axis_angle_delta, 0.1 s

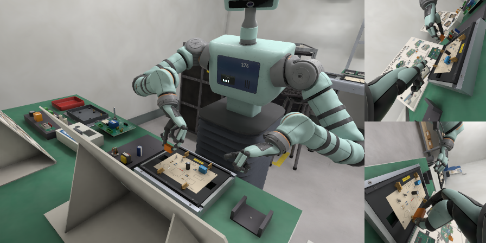R 550 33 94, 47 0 -88, -1 100 -1, 12, tips 13 22 104, 13 57 105, 5 37 57. L 491 245 65, 42 -5 -91, -80 45 -39, 0, tips 54 -81 67, 19 -43 63, 4 -43 66. Camera 972 413 448, -70 -56 -43, -65 76 7

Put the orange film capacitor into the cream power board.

right position: -0.6 4.9 -0.5; rotation: 0.80 -0.55 0.23 0.4; gripper: 0.0; thumb: 0.0 0.5 -0.1; index: 0.0 -0.5 -0.1; middle: 0.0 0.0 0.0
left position: 0.0 0.0 0.0; thumb: 0.0 0.0 0.0; index: 0.0 0.0 0.0; middle: 0.0 0.0 0.0
